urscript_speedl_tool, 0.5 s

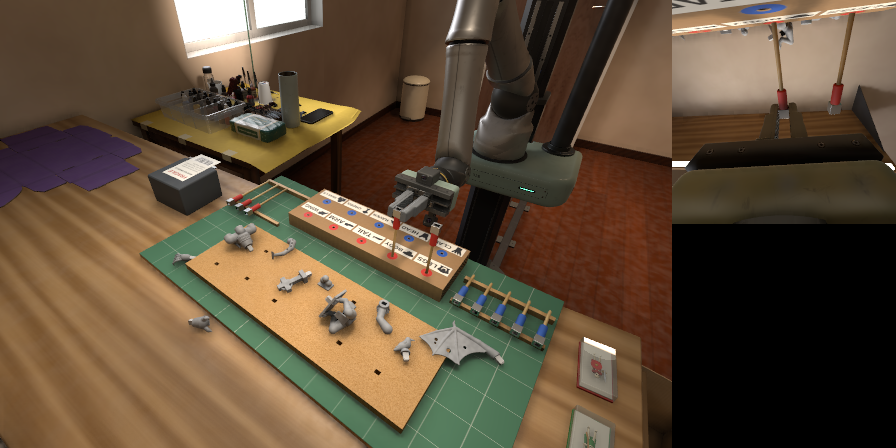R 110 351 488, -62 -9 -78, 79 -1 -62, 13. Base. Camera 491, 0 61 79, 100 0 0

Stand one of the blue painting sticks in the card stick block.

speedl(in_tool([0.001, 0.000, -0.003, 0.00, 0.00, 0.00]), a=5)
rq_move(196)
set_base([0.000, 0.000, 0.000])
